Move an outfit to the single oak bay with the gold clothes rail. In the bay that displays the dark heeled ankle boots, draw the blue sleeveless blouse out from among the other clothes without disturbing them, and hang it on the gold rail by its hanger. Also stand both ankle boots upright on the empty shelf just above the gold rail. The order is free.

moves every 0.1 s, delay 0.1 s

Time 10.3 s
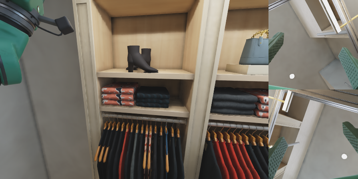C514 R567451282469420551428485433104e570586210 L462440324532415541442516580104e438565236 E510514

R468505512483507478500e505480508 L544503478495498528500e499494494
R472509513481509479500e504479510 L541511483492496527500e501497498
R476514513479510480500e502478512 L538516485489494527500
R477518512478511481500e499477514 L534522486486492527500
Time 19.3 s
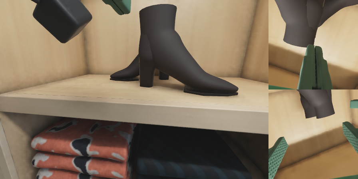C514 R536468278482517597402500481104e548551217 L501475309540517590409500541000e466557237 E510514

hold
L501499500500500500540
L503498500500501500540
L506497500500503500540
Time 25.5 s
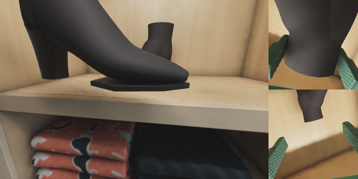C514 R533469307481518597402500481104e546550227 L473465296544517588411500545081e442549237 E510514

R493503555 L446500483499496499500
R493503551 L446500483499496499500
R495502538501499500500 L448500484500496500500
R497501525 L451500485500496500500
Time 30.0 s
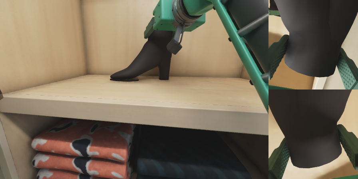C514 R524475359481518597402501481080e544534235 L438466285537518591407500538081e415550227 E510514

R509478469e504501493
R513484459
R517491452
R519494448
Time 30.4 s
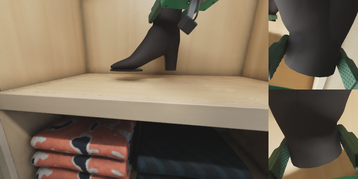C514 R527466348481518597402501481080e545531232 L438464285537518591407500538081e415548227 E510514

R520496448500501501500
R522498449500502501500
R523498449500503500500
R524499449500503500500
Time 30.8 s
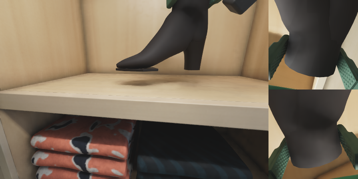C514 R535464327482518597402500482080e548540228 L438464285537518591407500538081e415548227 E510514

R525499447500503501500
R526500447500503501500
R526500448500503501500 L500499500501499499500
R526499448500503500500
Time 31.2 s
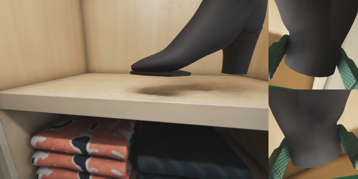C514 R545465306486518597401500485080e553545223 L438464285537518591407500538081e415548227 E510514

R525500450500503500500
R523500454501503501500e517506489
R517500465500503501500e514505495
R511500478e510502499
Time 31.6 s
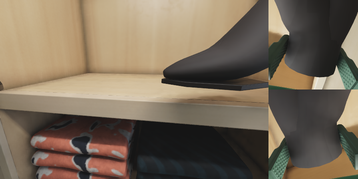C514 R555464284490517598401500490080e561548216 L438464285536517592407500537081e415548227 E510514

R505499490
hold
hold
R500500500501500501500
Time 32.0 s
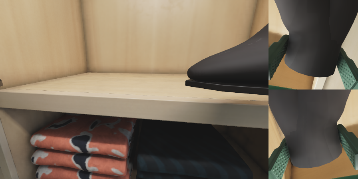C514 R557464280491518598400501491080e562547216 L438464285536517592407500537081e415548227 E510514

hold
R500499500
hold
B498503501
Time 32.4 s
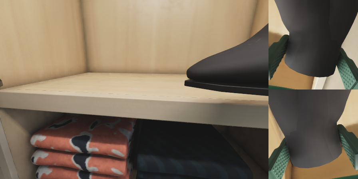C514 R557464280491518598400500491080e562548216 L438464285536517592407500537081e415548227 E510514

B497506501
B495510502
B494512502
B493515503
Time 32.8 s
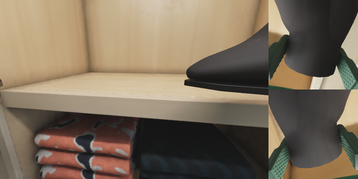C514 R557464280491518598400500491080e562548216 L438464285536517592407500537081e415548227 E510514

B492519504
B490522505
B488525505
B487527505
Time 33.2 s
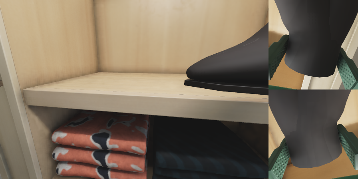C514 R557464280491518598400500491080e562547216 L438464285536517592407500537081e415548227 E510514

B485530506
B484533507
B483536507
B482538507
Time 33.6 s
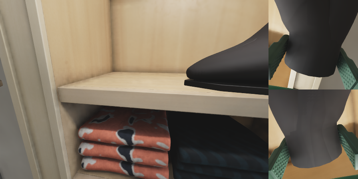C514 R557464280491518598400500491080e560547215 L438464285536517592407500537081e413548227 E510514

B480541508
B479544509
B478546509
B477548510
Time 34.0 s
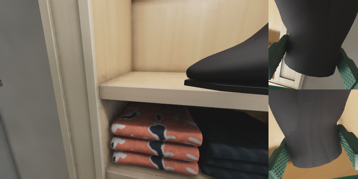C514 R557464280491518598400500491080e562547216 L438464285536517592407500537081e415548227 E510514

B476550510
B474553511
B473555511
B473557511
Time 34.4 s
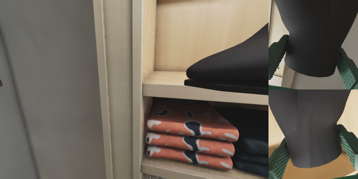C514 R557464280491518598400500491080e562547216 L438464285536517592407500537081e415548227 E510514

B472558512
B471560512
B470562512
B469563512
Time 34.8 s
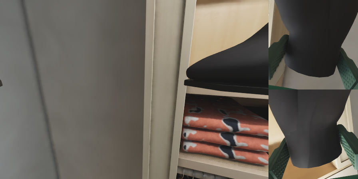C514 R557464280491518598400500491080e558547215 L438464285536517592407500537081e411548226 E510514

B469564513
B469565513
B468567514
B467567514
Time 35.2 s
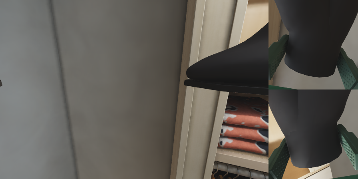C514 R557464280491518598400500491080e558547215 L438464285536517592407500537081e411548226 E510514

B467567514
B467568513
B466569514
B466569514
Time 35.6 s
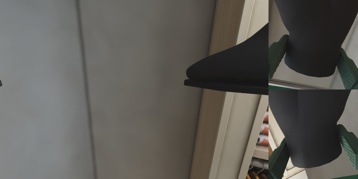C514 R557464280491518598400500491080e558547215 L438464285536517592407500537081e411548226 E510514

B466569514
B467569514
B467569514
B467568513
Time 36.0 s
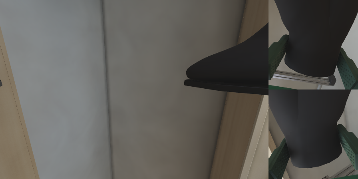C514 R557464280491518598400500491080e562547216 L438464285536517592407500537081e415548227 E510514

B467568513
B467567514
B467567514
B468566513
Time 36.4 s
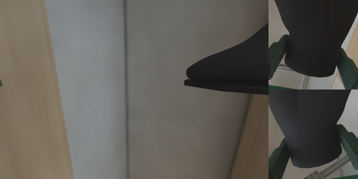C514 R557464280491518598400500491080e562547216 L438464285536517592407500537081e415548227 E510514

B469566513
B469564513
B470562512
B470561512
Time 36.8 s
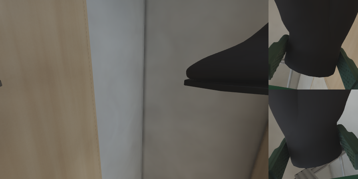C514 R557464280491518598400500491080e562547216 L438464285536517592407500537081e415548227 E510514

B471559512
B472558512
B473556512
B474555511
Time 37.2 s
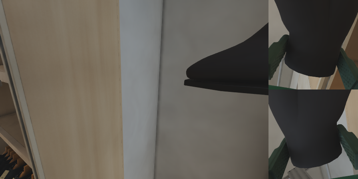C514 R557464280491518598400500491080e559547215 L438464285536517592407500537081e411548226 E510514

B475553510
B476550510
B476548510
B478546509
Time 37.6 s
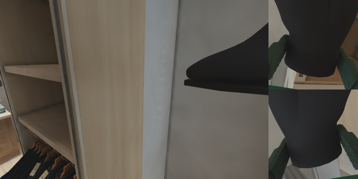C514 R557464280491518598400500491080e562547216 L438464285536517592407500537081e415548227 E510514

B479543509
B480541508
B481539508
B483535507
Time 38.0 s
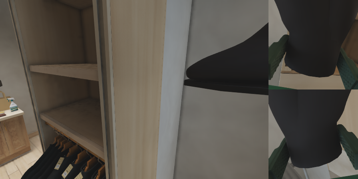C514 R557464280491518598400500491080e562547216 L438464285536517592407500537081e415548227 E510514

B480522507
B478512506
B478508505
B481508505
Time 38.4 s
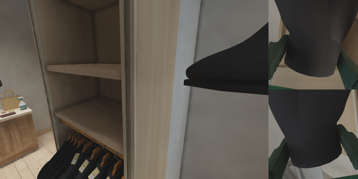C514 R557464280491518598400500491080e562547215 L438464285536517592407500537081e414548226 E510514

B483508504
B486507504
B489506503
B491505502
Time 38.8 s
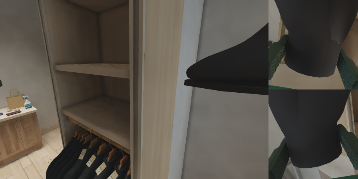C514 R557464280491518598400500491080e562547216 L438464285536517592407500537081e415548227 E510514

B493504502
B495502501
hold
hold
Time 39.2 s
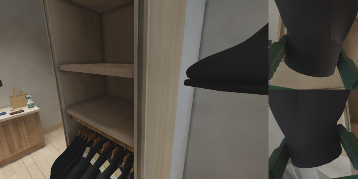C514 R557464280491518598400500491080e562547216 L438464285536517592407500537081e415548227 E510514

hold
hold
R499506503 L496503505500499499500e498504506
R498515507 L492508512500498499500
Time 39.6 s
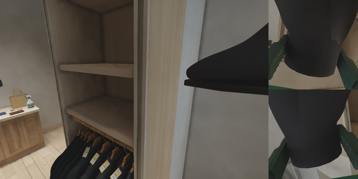C514 R557464280491518598400500491080e562548216 L438464286536517592407500536081e415548228 E510514

R496529515 L485516523500497500500
R494540519 L479522531501496500500
R494550524500499501500 L474528538501495499500
R493551524 L473530540500494499500
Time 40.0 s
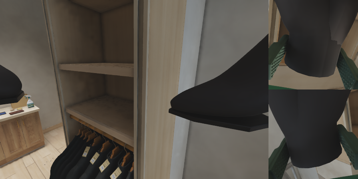C514 R555479287491517598400500491080e560563219 L430472297531516594405500531081e413556233 E510514

R493551525 L473531541500494499500
R493552524500499500500 L473531542500494499500
R493553525499498500500 L473530541500494499500
R493553525 L473529540500494500500
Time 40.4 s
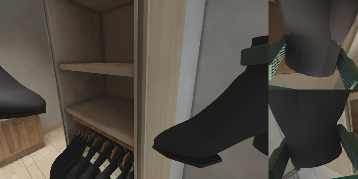C514 R553497296490517598401500490080e558578220 L421483312524516596403500524081e413564236 E510514

R493553526 L472530540501494500500
R493552525500499501500 L472530541501494499500
R490549524 L473530540501494499500
R487548524 L474529540500494499500
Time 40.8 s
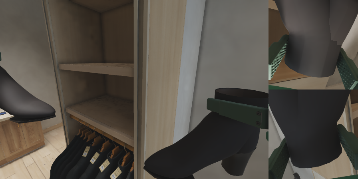C514 R550519306488517598401500488080e556596217 L409495329515516598401500516081e412574240 E510514

R484542522 L473529540500494499500
R481538521 L473529540501494499500
R476531520500501500500 L472530541501494499500
R471527519 L472530541501494499500
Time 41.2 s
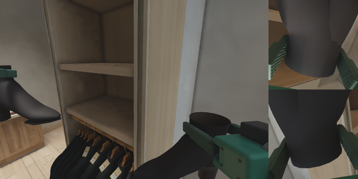C514 R543536315488518598401500488080e552609212 L399508345507515599400500507081e411581243 E510514

R465521518501502501500 L472528540501494499500
R461517517501502501500 L473529539501494499500
R457511515501502501500 L473528539501494499500
R453504513500503501500 L473528540501494499500
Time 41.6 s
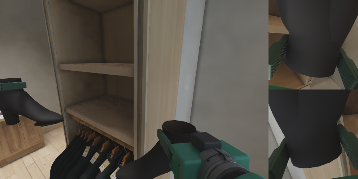C514 R529544322492517598400500491080e545614211 L388520361499515599400500499081e411586246 E510514

R449501512500504501500 L472528541501494500500
R446497512501504501500 L473528541501494500500
R444496512501503501500 L474526538501494499500
R443494511501503501500 L477523534501495499500
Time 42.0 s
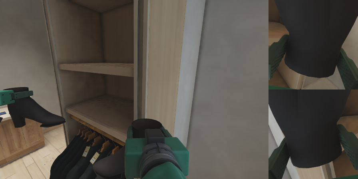C514 R509545328497516599400500497080e534611213 L377533378490514598400499490081e410587250 E510514

R442494511501504501500 L483516525501496499500
R443495511501504500500 L489509516
R443495511500504500500 L495501507
R442494511500504501500
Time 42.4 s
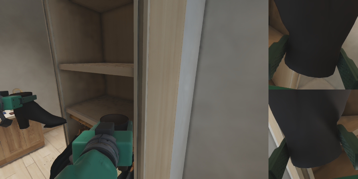C514 R486544332503516599400501503080e521604216 L370540387485514598401500485081e409585253 E510514

R443494511501504501500
R443494511501504501500
R444495511501504501500 L500498501
R444494511501503501500
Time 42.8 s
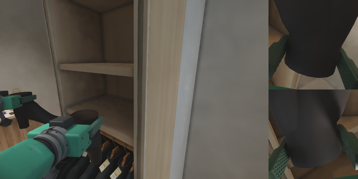C514 R460542338511515598401500511080e505588219 L370540387486514598401500485081e409585253 E510514

R447495511500503500500
R451495511500503500500e473452505
R463495508500502501500e481456503 Le499506504
R476496505500501501500e489466501 Le498507504
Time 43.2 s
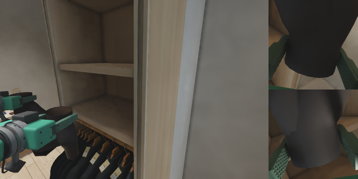C514 R441541342515514598401500515080e494570221 L370541388486514598401500485081e409586254 E510514

R489498503
hold
hold
hold
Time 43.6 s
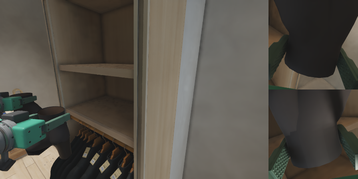C514 R438542342515515598401500516080e493566221 L370542388486514598401500486081e408588254 E510514

hold
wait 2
R500498501 L500497501
R500498501502500501500
hold
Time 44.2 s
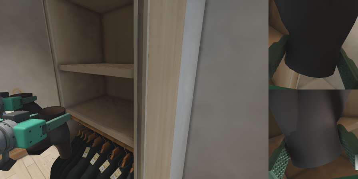C514 R438541342516515598401500516080e493566221 L370541388486514598401500486081e408587255 E510514

R500499501501500500500
hold
hold
B502499500
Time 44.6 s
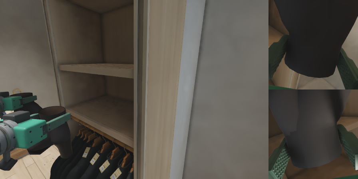C514 R438541343516514598401500516080e493566221 L370541388486514598401500486081e408587255 E510514

B509496500
R500498500 B518491500
B528486500
B537482500
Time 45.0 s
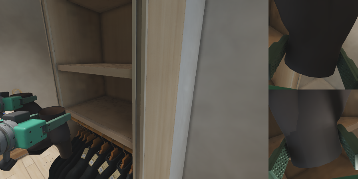C514 R438541342516514598401500516080e494566222 L370541388486514598401500486081e409587256 E510514

B546478500
B552475500
B556472501
B559471501
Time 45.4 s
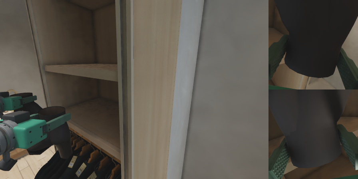C514 R438541342516514598401500516080e495566224 L370541388486514598401500486081e410587257 E510514

B559471500
B559471500
B556472500
B552475500
